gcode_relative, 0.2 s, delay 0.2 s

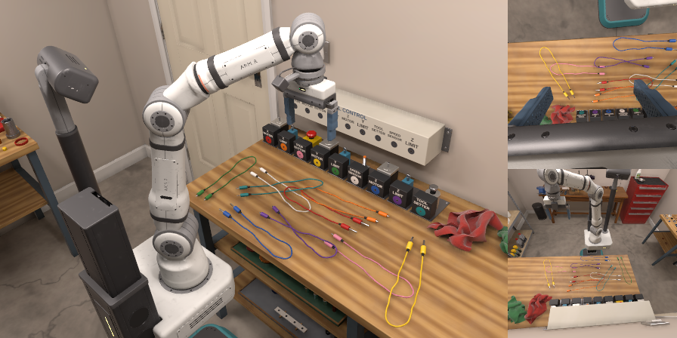R 308 -299 523, 0 0 -100, 0 100 0, 110. Base. Camera -434 -910 1110, 54 60 -59, 69 -71 -9

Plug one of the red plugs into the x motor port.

G91 G1 X-0.1 Y0.0 Z-14.6
